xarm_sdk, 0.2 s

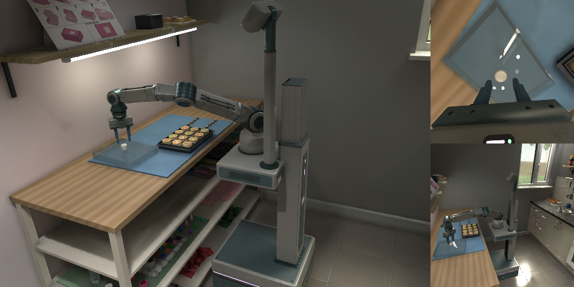R 633 320 104, 1 0 -100, -66 -75 -1, 46. Base. Camera -559 1552 781, 44 -80 -40, -89 -46 -6
arm.set_servo_cartesian([632.7, 320.5, 103.6, -179.7, -0.2, -41.1])
arm.set_gripper_position(354)
base.move(0.0, 0.0, 0.0)

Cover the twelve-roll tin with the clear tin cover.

arm.set_servo_cartesian([636.6, 319.6, 95.4, -179.6, -0.2, -41.1])
